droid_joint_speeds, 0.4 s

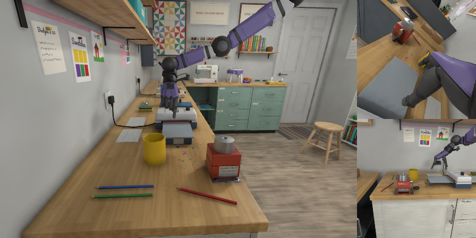R joints 97 48 31 -82 -53 -18, 124 -538 124, 0 0 -100, 100 0 0, 65, tips 15 -10 122, 16 103 119, 6 36 87, -9 32 79, -18 32 71. Torso joints 535. Base. Camera 877 -564 353, -94 6 -33, 6 100 1

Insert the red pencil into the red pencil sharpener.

[0.00, 0.00, 0.00, 0.00, 0.00, -0.01, 0.30, 0.000, 0.000, 0.000, 0.000, 0.000, 0.000, 0.000, 0.000, 0.000, 0.000, 0.000, 0.000, 0.000, 0.000, 0.000, 0.000, 0.278, -0.003, 0.000]
